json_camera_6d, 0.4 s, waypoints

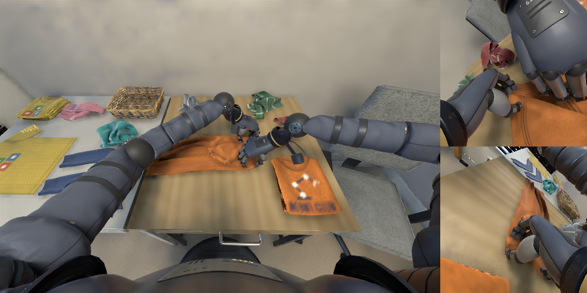R 122 69 593, 0 62 79, -100 0 0, 30, tips 15 24 124, 21 70 125, 4 69 125, -13 70 122, -28 72 110. L 117 -29 671, 0 61 79, -99 13 -10, 29, tips 14 -25 124, 21 -69 125, 4 -70 125, -13 -70 121, -28 -72 109. Base. Head 0 52. Camera 1328, 0 -62 -79
{"right": {"position": [0.122, 0.069, 0.593], "rotation": [-0.001, 0.788, -0.615, -1.000, -0.001, 0.001], "gripper": 0.030, "thumb": [0.015, 0.024, 0.124], "index": [0.021, 0.070, 0.125], "middle": [0.004, 0.069, 0.125], "ring": [-0.013, 0.070, 0.122], "little": [-0.028, 0.072, 0.110]}, "left": {"position": [0.117, -0.029, 0.671], "rotation": [0.167, 0.782, -0.601, -0.986, 0.131, -0.104], "gripper": 0.029, "thumb": [0.014, -0.025, 0.124], "index": [0.021, -0.069, 0.125], "middle": [0.004, -0.070, 0.125], "ring": [-0.013, -0.070, 0.121], "little": [-0.028, -0.072, 0.109]}, "base": [0.000, 0.000, 0.000], "head": [0.001, 0.909]}

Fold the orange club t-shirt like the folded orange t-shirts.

{"right": {"position": [0.121, 0.072, 0.596], "rotation": [-0.001, 0.787, -0.616, -1.000, 0.000, 0.002], "gripper": 0.021, "thumb": [0.015, 0.029, 0.124], "index": [0.021, 0.065, 0.125], "middle": [0.004, 0.064, 0.125], "ring": [-0.013, 0.065, 0.122], "little": [-0.028, 0.067, 0.110]}, "left": {"position": [0.115, -0.026, 0.674], "rotation": [0.168, 0.779, -0.604, -0.986, 0.132, -0.104], "gripper": 0.023, "thumb": [0.016, -0.028, 0.124], "index": [0.021, -0.064, 0.125], "middle": [0.004, -0.066, 0.125], "ring": [-0.013, -0.065, 0.121], "little": [-0.028, -0.067, 0.109]}, "base": [0.000, 0.000, 0.000], "head": [-0.001, 0.908]}
